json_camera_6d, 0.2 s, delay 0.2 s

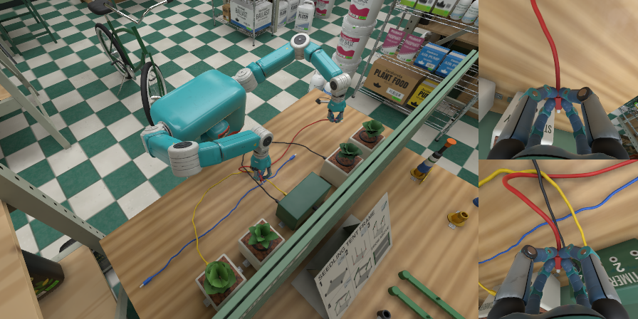R 91 69 1010, 6 71 70, 85 33 -41, 12, tips 0 -11 121, 10 0 120, 0 14 122, -15 0 122. L 490 -207 1214, 18 64 75, -42 -64 64, 11, tips 0 10 122, 10 0 122, 0 -14 123, -15 0 123. Base. Camera 1791, -3 -59 -80
{"right": {"position": [0.091, 0.069, 1.010], "rotation": [0.526, -0.616, 0.587, 0.849, 0.334, -0.411], "gripper": 0.012, "thumb": [0.000, -0.011, 0.121], "index": [0.010, 0.000, 0.120], "middle": [0.000, 0.014, 0.122], "ring": [-0.015, 0.000, 0.122]}, "left": {"position": [0.490, -0.207, 1.214], "rotation": [-0.889, 0.433, -0.149, -0.419, -0.640, 0.644], "gripper": 0.011, "thumb": [0.000, 0.010, 0.122], "index": [0.010, 0.000, 0.122], "middle": [0.000, -0.014, 0.123], "ring": [-0.015, 0.000, 0.123]}, "base": [0.000, 0.000, 0.000]}

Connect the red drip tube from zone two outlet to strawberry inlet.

{"right": {"position": [0.161, 0.059, 1.049], "rotation": [0.191, -0.718, 0.669, 0.975, 0.062, -0.213], "gripper": 0.000, "thumb": [0.000, 0.001, 0.113], "index": [-0.009, 0.000, 0.108], "middle": [0.000, -0.009, 0.107], "ring": [0.009, 0.000, 0.106]}, "left": {"position": [0.502, -0.174, 1.222], "rotation": [-0.984, 0.173, 0.052, -0.089, -0.715, 0.693], "gripper": 0.000, "thumb": [0.000, -0.014, 0.105], "index": [-0.023, 0.000, 0.094], "middle": [0.000, 0.021, 0.095], "ring": [0.020, 0.000, 0.096]}, "base": [0.000, 0.000, 0.000]}
